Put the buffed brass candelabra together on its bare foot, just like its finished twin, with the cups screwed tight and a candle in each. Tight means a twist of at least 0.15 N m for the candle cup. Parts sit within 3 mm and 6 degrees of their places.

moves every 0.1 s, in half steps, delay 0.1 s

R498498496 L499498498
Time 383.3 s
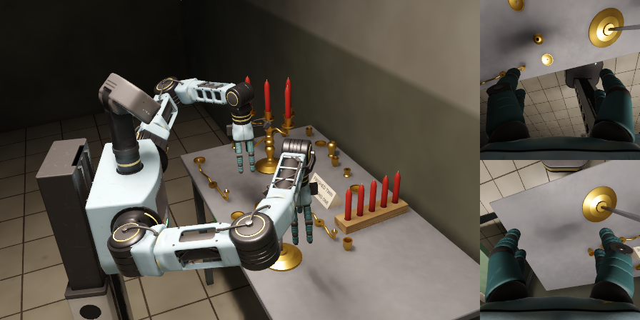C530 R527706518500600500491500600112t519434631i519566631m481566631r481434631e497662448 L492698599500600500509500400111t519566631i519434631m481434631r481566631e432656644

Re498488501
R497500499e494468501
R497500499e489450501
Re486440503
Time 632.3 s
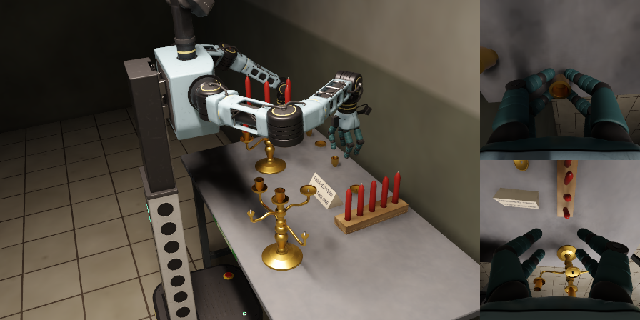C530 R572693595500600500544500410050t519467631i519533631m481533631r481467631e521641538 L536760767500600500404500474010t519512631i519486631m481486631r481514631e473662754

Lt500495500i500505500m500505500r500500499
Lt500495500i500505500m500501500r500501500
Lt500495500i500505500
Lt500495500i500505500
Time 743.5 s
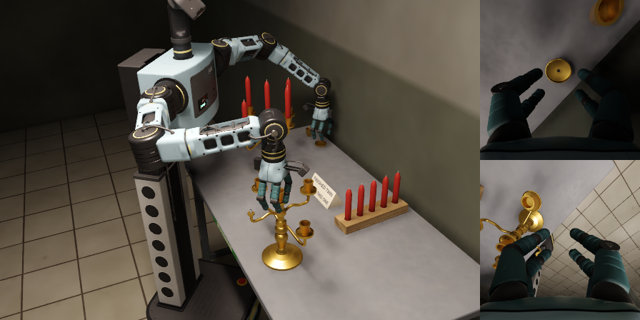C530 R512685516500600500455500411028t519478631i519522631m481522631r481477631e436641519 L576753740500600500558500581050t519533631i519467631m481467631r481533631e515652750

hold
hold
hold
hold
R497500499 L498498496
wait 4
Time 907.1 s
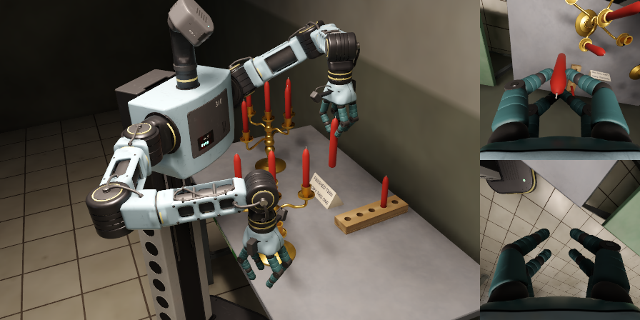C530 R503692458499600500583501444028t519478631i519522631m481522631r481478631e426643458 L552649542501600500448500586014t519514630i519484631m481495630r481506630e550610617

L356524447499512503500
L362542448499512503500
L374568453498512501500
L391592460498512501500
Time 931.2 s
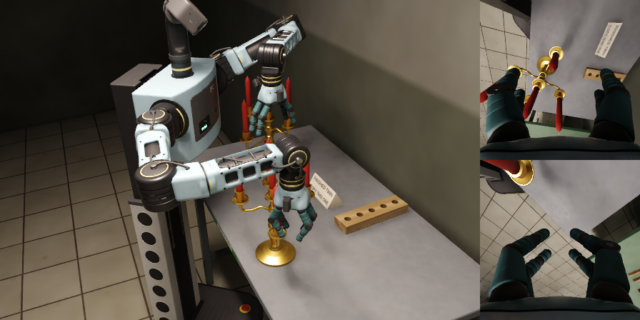C530 R521692495500600500593501463028t519478631i519522631m481522631r481478631e447643479 L517664599499600500584501555111t519566631i519434631m481434631r481566631e534616675

L522436552501500497500
L516460533
hold
hold
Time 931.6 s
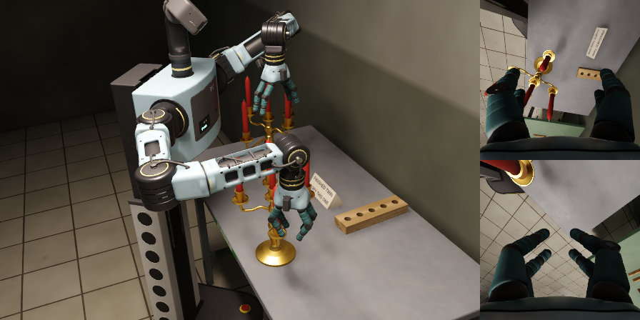C530 R521692495499600500593500463028t519478631i519522631m481522631r481478631e447643479 L520654607500600499584500555111t519566631i519434631m481434631r481566631e532616681

hold
hold
R493488488t500494500i500506500m500506500r500494500
R485478469t500482500i500518500m500518500r500482500
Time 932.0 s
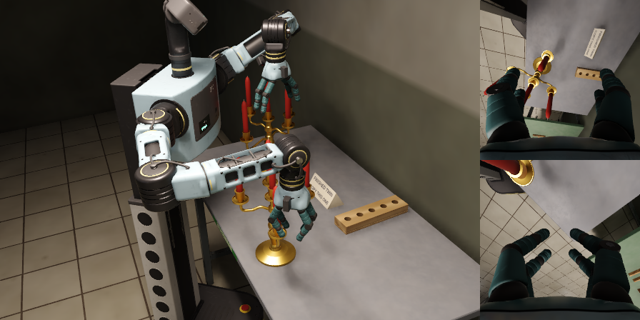C530 R521692495499600500593501463031t519476631i519523631m481523631r481477631e447643479 L521654607500600500584500555111t519566631i519434631m481434631r481566631e532615681

R476460440t500471500i500529500m500529500r500471500
R469450419t500465500i500536500m500536500r500464500
R469448419t500474499i500529499m500529499r500471499
R473456430t500486499r500483499
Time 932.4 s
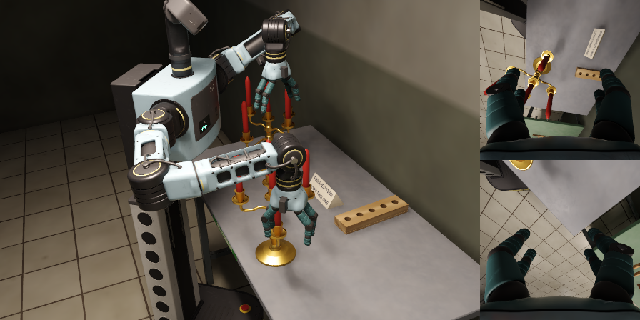C530 R518686485500600500593500463104t519439632i519558632m481559632r481441632e442642479 L521654607500600500584500555111t519566631i519434631m481434631r481566631e532615681

R481472458
R490484478i500503500
Rr500499500
hold
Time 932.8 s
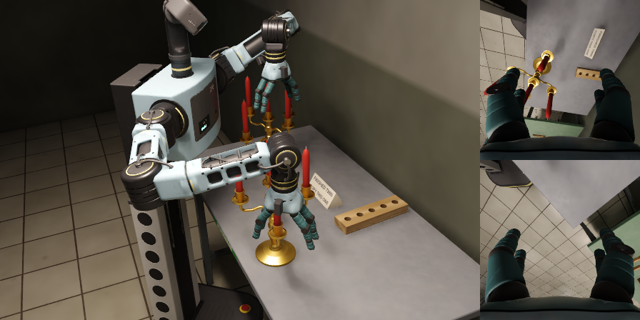C530 R516683479499600500593501463112t519434631i519566631m481566631r481434631e440642478 L521654607500600500584500555111t519566631i519434631m481434631r481566631e532615681

R499498503499500498500
R497498504
hold
hold
hold
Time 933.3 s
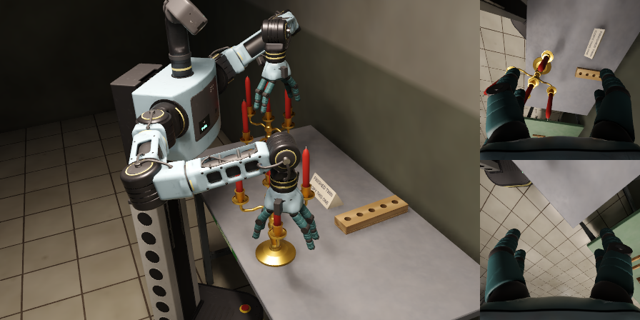C530 R516682479500600500593500463112t519434631i519566631m481566631r481434631e440642478 L521654607500600500584500555111t519566631i519434631m481434631r481566631e532615681

hold
hold
hold
hold
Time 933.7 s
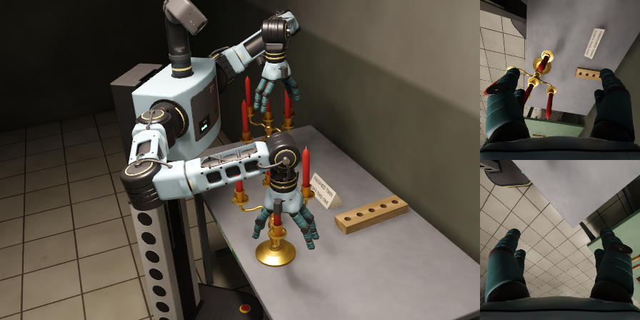C530 R516682479500600500593500463112t519434631i519566631m481566631r481434631e440642478 L521654607500600500584500555111t519566631i519434631m481434631r481566631e532615681

hold
hold
hold
hold
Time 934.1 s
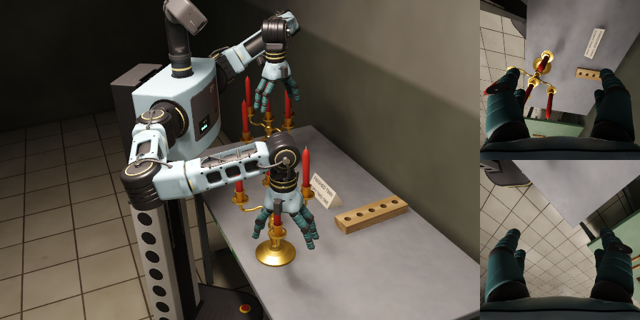C530 R516682479500600500593500463112t519434631i519566631m481566631r481434631e440642478 L521654607500600500584500555111t519566631i519434631m481434631r481566631e532615681

done
